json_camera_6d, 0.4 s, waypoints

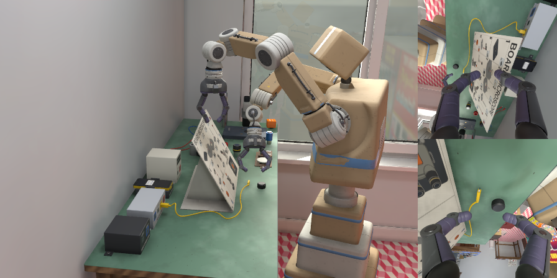R 184 131 1854, -1 99 -15, 100 1 2, 54, tips 0 -36 134, 0 35 134. L 15 -71 1614, -1 95 32, -99 3 -12, 25, tips 0 21 146, 0 -21 146. Base. Camera 785, 1 -94 -33
{"right": {"position": [0.184, 0.131, 1.854], "rotation": [-0.018, 0.149, 0.989, 1.000, 0.015, 0.016], "gripper": 0.054, "thumb": [0.000, -0.036, 0.134], "index": [0.000, 0.035, 0.134]}, "left": {"position": [0.015, -0.071, 1.614], "rotation": [0.123, 0.322, -0.939, -0.992, 0.031, -0.119], "gripper": 0.025, "thumb": [0.000, 0.021, 0.146], "index": [0.000, -0.021, 0.146]}, "base": [0.000, 0.000, 0.000]}

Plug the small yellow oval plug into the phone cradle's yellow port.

{"right": {"position": [0.183, 0.182, 1.875], "rotation": [-0.026, 0.150, 0.988, 1.000, 0.011, 0.024], "gripper": 0.054, "thumb": [0.000, -0.036, 0.134], "index": [0.000, 0.035, 0.134]}, "left": {"position": [0.015, -0.071, 1.614], "rotation": [0.123, 0.322, -0.939, -0.992, 0.031, -0.119], "gripper": 0.025, "thumb": [0.000, 0.021, 0.146], "index": [0.000, -0.021, 0.146]}, "base": [0.000, 0.000, 0.000]}
